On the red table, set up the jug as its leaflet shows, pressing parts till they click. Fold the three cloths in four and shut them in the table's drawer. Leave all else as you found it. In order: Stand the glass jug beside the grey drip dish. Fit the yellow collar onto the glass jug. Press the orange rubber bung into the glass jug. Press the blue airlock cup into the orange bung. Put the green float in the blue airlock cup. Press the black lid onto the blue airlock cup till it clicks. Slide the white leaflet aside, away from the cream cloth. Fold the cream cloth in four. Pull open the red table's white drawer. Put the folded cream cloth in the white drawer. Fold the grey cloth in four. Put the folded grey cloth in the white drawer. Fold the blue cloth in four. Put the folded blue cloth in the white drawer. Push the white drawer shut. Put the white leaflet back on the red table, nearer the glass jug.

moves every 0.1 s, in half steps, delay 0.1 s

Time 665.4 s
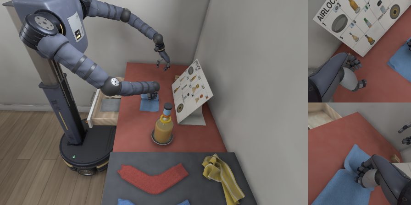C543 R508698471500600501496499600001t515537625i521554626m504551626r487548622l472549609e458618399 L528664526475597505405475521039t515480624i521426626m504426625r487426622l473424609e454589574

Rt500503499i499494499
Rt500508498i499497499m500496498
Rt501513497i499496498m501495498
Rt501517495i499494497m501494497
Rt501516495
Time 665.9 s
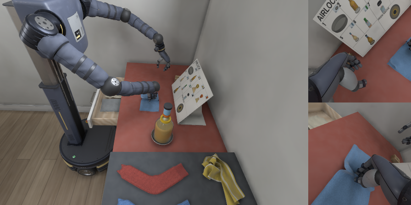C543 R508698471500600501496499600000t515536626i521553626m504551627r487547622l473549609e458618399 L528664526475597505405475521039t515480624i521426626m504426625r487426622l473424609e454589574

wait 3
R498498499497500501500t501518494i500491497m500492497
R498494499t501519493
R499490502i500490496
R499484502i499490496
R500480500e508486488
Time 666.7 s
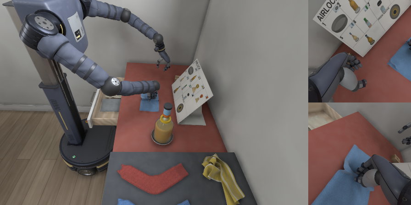C543 R507697471500600499496501600000t515537625i522553626m503551627r487547622l473549609e459617399 L528664526475597505405475521039t515480624i521426626m504426625r487426622l473424609e454589574

R500478500
R499474502
R499472502t502520493
R500470500
R500468500
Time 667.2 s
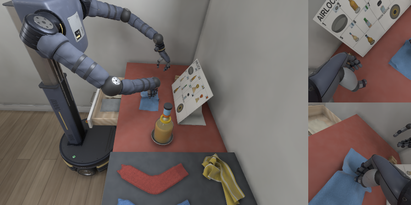C543 R507691471500600499496501600000t515537625i521553626m503551627r487547622l473549609e460614395 L528664526475597505405475521039t515480624i521426626m504426625r487426622l473424609e454589574

R501466503
R501466503
R499466502
R499466502
R499466502
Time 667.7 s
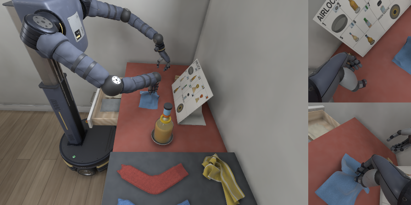C543 R508682472500600499496501600000t515537625i521553626m503551627r487547622l473549609e462610391 L528664526475597505405475521039t515480624i521426626m504426625r487426622l473424609e454589574

R500466500
R500466500e510482491
R499466502e510478491
R499468502
R499470502
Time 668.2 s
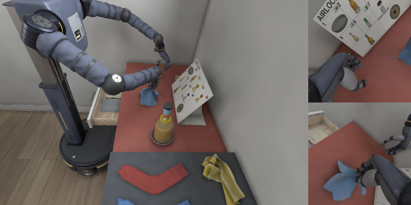C543 R507673472500600499496501600000t515537625i521553626m503551627r487547622l473549609e464606388 L528664526475597505405475521039t515480624i521426626m504426625r487426622l473424609e454589574

R499472502
R500472500
R500474500
R499476502
R499480502
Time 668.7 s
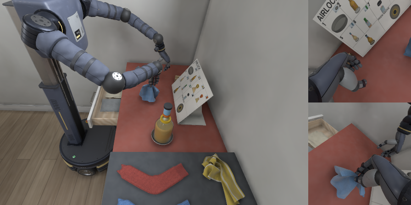C543 R507665472500600499496501600000t515537625i521553626m503551627r487547622l473549609e465602386 L528664526475597505405475521039t515480624i521426626m504426625r487426622l473424609e454589574

R502482501
R502486501
R500490500
hold
hold
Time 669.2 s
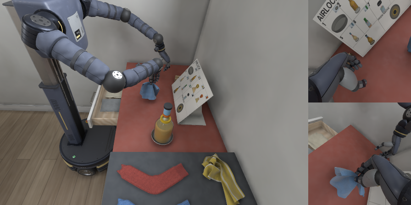C543 R508661473500600499496501600000t515537625i521553626m503551627r487547622l473549609e466601386 L528664526475597505405475521039t515480624i521426626m504426625r487426622l473424609e454589574

hold
hold
hold
hold
hold
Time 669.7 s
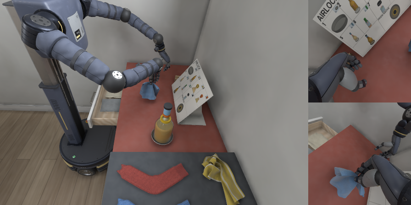C543 R508661473500600499496501600000t515537625i521553626m503551627r487547622l473549609e466600386 L528664526475597505405475521039t515480624i521426626m504426625r487426622l473424609e454589574

hold
hold
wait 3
R489498494
R479498488502500501500
R472498484
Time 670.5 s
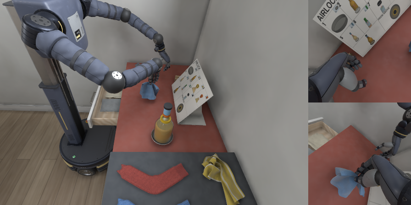C543 R506661472500600499496501600000t515537625i521553626m503551627r487547622l473549609e466600385 L528664526475597505405475521039t515480624i521426626m504426625r487426622l473424609e454589574

R470498483
R470498483
R468498482e492494469
R466498482
R467498480
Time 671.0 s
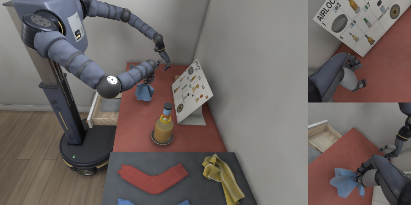C543 R498660467500600500496500600000t515537625i521553626m503551627r487547622l473549609e463601377 L528665526475597505405475521039t515480624i521426626m504426625r487426622l473424609e454589574

R466498477
R464498476
R461496478
R459498477
R460498475
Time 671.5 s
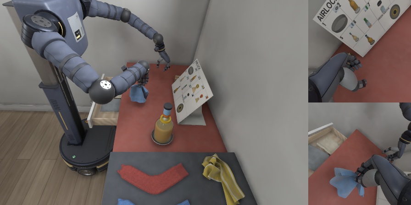C543 R488660461500600500496500600000t515537625i521553626m503551627r487547622l473549609e458600368 L528664526475597505405475521039t515480624i521426626m504426625r487426622l473424609e454589574

R460496475
R459496473
R459496473
R459496473
R459494473
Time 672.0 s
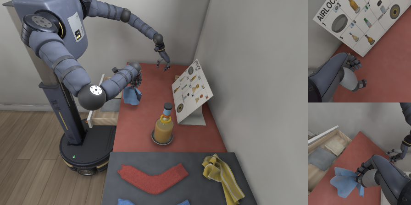C543 R477659454500600500496500600000t515537625i521553626m503551627r487547622l473549609e452599358 L528664526475597505405475521039t515480624i521426626m504426625r487426622l473424609e454589574

R460494471497500501500e477484469
R458494470
R460496471
R458498468
R458496468497498501500
